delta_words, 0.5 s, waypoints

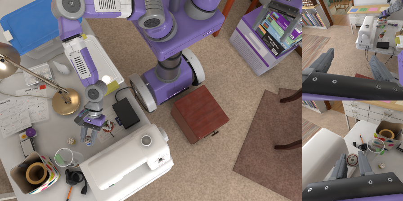R -255 961 133, -24 64 -73, -96 -3 29, 30. L 410 705 472, -49 49 -72, -68 31 67, 94. Camera 1272, 0 95 30, 100 0 0

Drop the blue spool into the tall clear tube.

R left 109 down 61 near 17 tipnear 4 cw 17 tipleft 1 close 30 L right 0
